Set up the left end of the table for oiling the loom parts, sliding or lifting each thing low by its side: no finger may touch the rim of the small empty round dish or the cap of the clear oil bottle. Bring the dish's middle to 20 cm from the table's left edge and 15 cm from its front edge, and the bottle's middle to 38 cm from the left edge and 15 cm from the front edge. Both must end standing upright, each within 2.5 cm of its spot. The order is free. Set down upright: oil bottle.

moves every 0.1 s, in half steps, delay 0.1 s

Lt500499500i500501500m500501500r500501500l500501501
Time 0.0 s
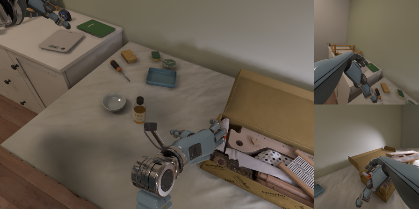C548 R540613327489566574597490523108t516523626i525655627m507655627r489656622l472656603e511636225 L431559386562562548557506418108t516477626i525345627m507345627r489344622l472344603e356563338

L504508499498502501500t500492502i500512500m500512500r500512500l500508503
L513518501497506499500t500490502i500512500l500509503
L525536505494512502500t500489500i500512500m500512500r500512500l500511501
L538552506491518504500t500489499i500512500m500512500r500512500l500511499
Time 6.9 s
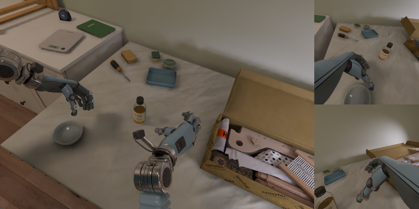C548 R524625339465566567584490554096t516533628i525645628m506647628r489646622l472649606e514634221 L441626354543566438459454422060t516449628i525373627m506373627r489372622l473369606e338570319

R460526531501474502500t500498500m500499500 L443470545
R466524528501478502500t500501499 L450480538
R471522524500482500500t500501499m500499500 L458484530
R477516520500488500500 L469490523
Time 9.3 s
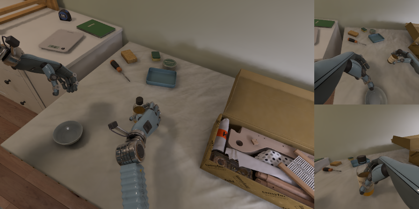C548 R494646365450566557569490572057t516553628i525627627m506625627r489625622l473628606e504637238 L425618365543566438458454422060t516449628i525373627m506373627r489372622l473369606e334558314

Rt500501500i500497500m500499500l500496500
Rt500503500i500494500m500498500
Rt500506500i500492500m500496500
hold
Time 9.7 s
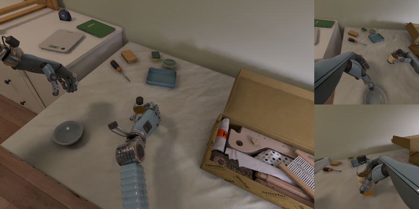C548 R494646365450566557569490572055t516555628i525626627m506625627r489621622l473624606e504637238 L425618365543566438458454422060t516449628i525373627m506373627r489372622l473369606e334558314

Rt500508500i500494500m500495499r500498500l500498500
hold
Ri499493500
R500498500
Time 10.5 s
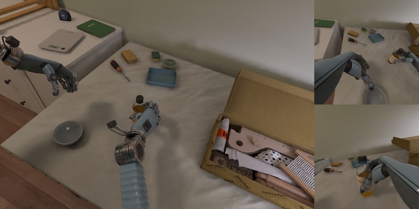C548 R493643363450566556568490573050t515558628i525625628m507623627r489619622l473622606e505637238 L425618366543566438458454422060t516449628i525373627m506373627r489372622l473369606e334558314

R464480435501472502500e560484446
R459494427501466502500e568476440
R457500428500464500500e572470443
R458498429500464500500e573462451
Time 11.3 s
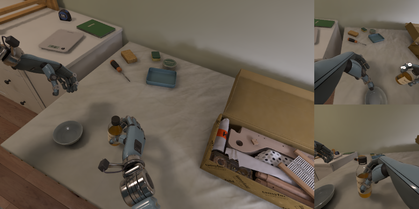C548 R475639333430566527527489596049t515558628i525625628m507622628r489619622l473622606e530625218 L425618365543566438458454422060t516449628i525373627m506373627r489372622l473369606e334558314

R467504447501480502500
R475510459501486502500t502505500
R484514472
R491516487
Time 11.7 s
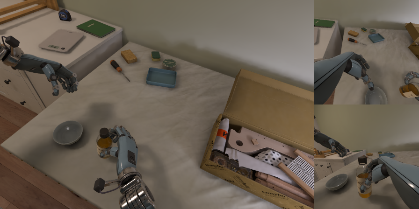C548 R469641322427565518515489598049t516558628i525625628m507622627r489619622l473622606e536620213 L425618365543566438458454422060t516449628i525373627m506373627r489372622l473369606e334558314

R497510495
hold
hold
R503498501502500496500
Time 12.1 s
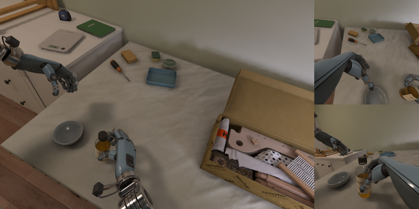C548 R468643321426565518514489598049t517558628i525625628m507621627r489619622l473622606e535620211 L425618365543566438458454422060t516449628i525373627m506373627r489372622l473369606e334558314

R505500504506500491500
R505502504508500490500
R506504501508500490500
R503506501506500491500
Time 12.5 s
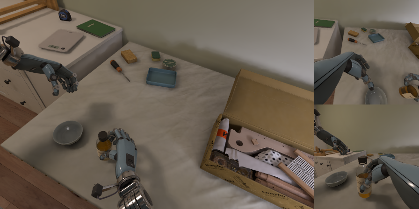C548 R469643322430569521514484598049t517558628i525625628m507621627r489619622l473622606e534620211 L425618366543566438458454422060t516449628i525373627m506373627r489372622l473369606e334558314

R503508501506500494500
hold
hold
hold
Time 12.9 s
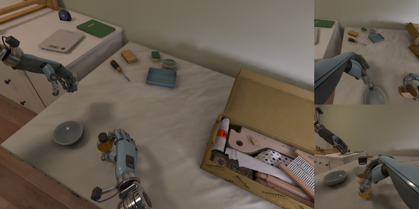C548 R470645322433571523513481597049t517558628i525625628m507621628r489619622l473622606e533621209 L425618365543566438458454422060t516449628i525373627m506373627r489372622l473369606e334558314

Rt500504500i500495500m500499500
R502498499t500501500i500498500
R504496499t500499500i500501500m500501500r500501500l500501500
R504496499t500497500i500503500m500503500r500504500l500504500
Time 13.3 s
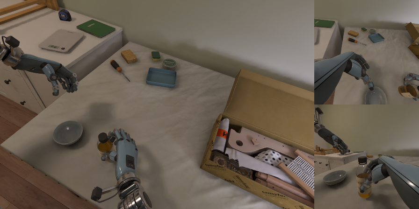C548 R470645322433571523513481597050t516557628i525625628m507622628r489619622l473622606e533621209 L425618365543566438458454422060t516449628i525373627m506373627r489372622l473369606e334558314

R511490498t500495500i500505500m500506500r500506500l500506500
R519482497t500482499i500517499m500519499r500520500l500520500
R534470494t500478499m500520500l501518501
R549460491t500484498i500512499r500515499
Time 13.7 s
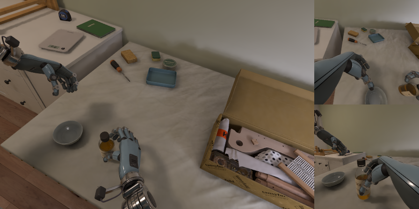C548 R473642322433570523513481597074t516546628i525637628m507635628r489633623l472637607e536619209 L425618365543566438458454422060t516449628i525373627m506373627r489372622l473369606e334558314

R558452490i500504500m500505500r500508500
R559450492i500501500l499504499
R552454492
R543462493
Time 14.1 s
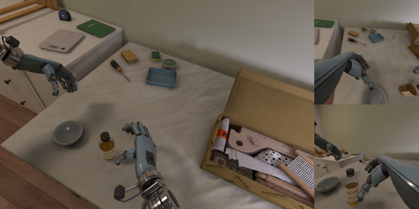C548 R484633320433571523513481597093t516535627i525644627m507644628r489644623l473645607e547606207 L425618365543566438458454422060t516449628i525373627m506373627r489372622l473369606e334558314

R531474496
R519484497
R511492498t500499500
hold
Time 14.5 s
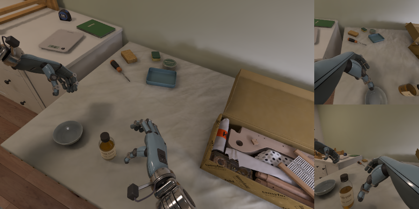C548 R492626319433571523513481597093t516535627i525644627m507644628r489644623l472647606e552596205 L425618365543566438458454422060t516449628i525373627m506373627r489372622l473369606e334558314

R500498500
hold
hold
hold
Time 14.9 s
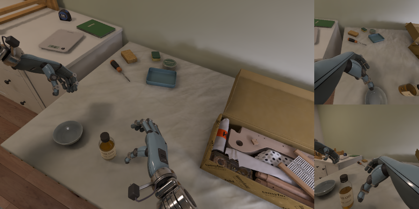C548 R492626319433570523513481597094t516534627i525644627m507644628r489644623l472647606e553596205 L425618365543566438458454422060t516449628i525373627m506373627r489372622l473369606e334558314

hold
hold
hold
hold
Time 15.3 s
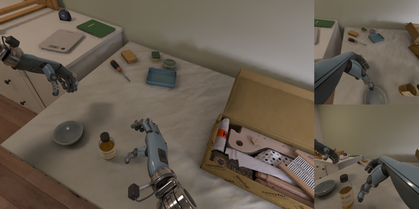C548 R492626319433571523513481597094t516534627i525644627m507644628r489644623l472647606e552596205 L425618365543566438458454422060t516449628i525373627m506373627r489372622l473369606e334558314

hold
hold
R500500500
hold
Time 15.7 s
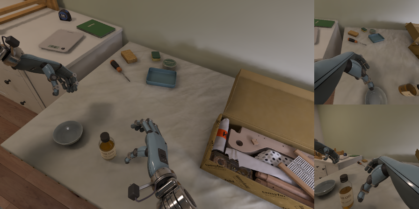C548 R492626319433571523513481597094t516534627i525644627m507644628r489644623l472647606e552596205 L425618365543566438458454422060t516449628i525373627m506373627r489372622l473369606e334558314

hold
hold
hold
hold
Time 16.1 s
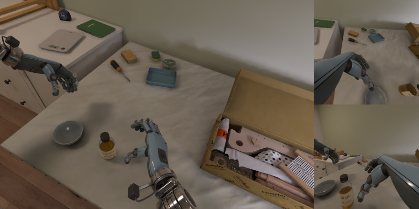C548 R492626319433571523513481597094t516534627i525644627m507644628r489644623l472647606e552596205 L425618365543566438458454422060t516449628i525373627m506373627r489372622l473369606e334558314

done
